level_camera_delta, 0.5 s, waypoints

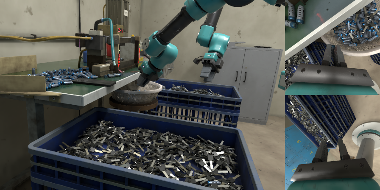R 304 155 965, -36 83 -43, 61 56 56, 32. L 6 198 985, -51 78 36, 80 28 53, 11. Camera 926, 1 26 97, 100 -5 0

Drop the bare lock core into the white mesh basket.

R531490521497511496500 L528517589489524498489
